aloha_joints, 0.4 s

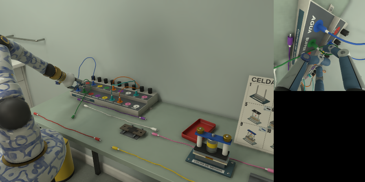R joints -68 50 -40 98 -49 14 104, 625 282 82, 75 -13 -65, 64 -12 76, 24, tips 0 21 119, 17 9 147, -17 10 147. Torso joints 538. Base. Camera -262 -752 626, 75 52 -41, 55 -83 -5
[-1.191, 0.880, -0.697, 1.703, -0.851, 0.250, 1.812, 0.17, 0.000, 0.021, 0.119, 0.017, 0.009, 0.147, -0.017, 0.010, 0.147, 0.538, 0.000, 0.000, 0.000]

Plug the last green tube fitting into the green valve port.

[-0.868, 0.606, -0.291, 1.701, -0.673, 0.467, 1.344, 0.17, 0.000, 0.021, 0.119, 0.017, 0.009, 0.147, -0.017, 0.010, 0.147, 0.538, 0.000, 0.000, 0.000]
